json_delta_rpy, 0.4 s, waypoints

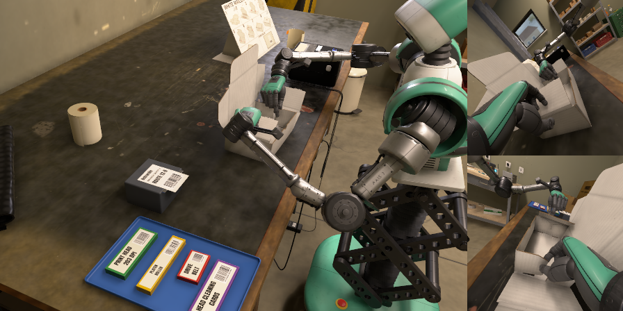R 481 -67 54, -28 31 -91, 22 94 26, 0, tips 15 44 123, 16 55 125, 7 45 62, -10 43 56, -22 42 51. L 495 170 101, 6 -46 -89, -12 88 -46, 17, tips 15 -24 124, 15 -68 125, 7 -43 74, -10 -40 66, -22 -39 60. Base. Camera 205 1149 748, 27 -76 -59, -93 -37 5

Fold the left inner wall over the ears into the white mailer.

{"right": {"position": {"x": -0.7, "y": -0.4, "z": -6.7}, "rotation": {"roll": 0.1, "pitch": 0.9, "yaw": -0.1}, "thumb": {"thumb_x": 5.2, "thumb_y": 23.5, "thumb_z": -11.1}, "index": {"index_x": 5.1, "index_y": -27.1, "index_z": -14.0}, "middle": {"middle_x": 0.0, "middle_y": 0.0, "middle_z": -0.1}, "ring": {"ring_x": -0.2, "ring_y": 0.2, "ring_z": -0.3}, "little": {"little_x": 0.5, "little_y": -1.0, "little_z": 0.1}}, "left": {"position": {"x": 4.5, "y": -12.2, "z": -34.2}, "rotation": {"roll": 8.2, "pitch": 1.0, "yaw": -5.8}, "grip": 0.19, "thumb": {"thumb_x": 0.3, "thumb_y": -0.8, "thumb_z": 0.0}, "index": {"index_x": -0.3, "index_y": -2.2, "index_z": 0.8}, "middle": {"middle_x": -1.0, "middle_y": 0.0, "middle_z": 1.0}, "ring": {"ring_x": 0.0, "ring_y": 0.0, "ring_z": -0.3}, "little": {"little_x": 0.2, "little_y": -0.1, "little_z": 0.0}}, "base": {"forward": 0.2, "left": -0.3, "turn_left": 0.0}}
